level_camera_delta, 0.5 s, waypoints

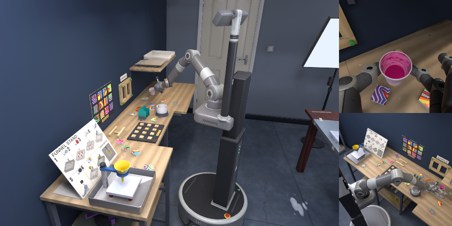R -161 795 2225, -56 50 66, 76 0 65, 49, tips 0 -38 176, 30 95 176, 0 35 178, -30 100 175. Base. Camera 951, 0 43 90, 100 -1 0

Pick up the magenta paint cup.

R482476299499468500486t500505499i500500500m500491498r500500500 B500500500
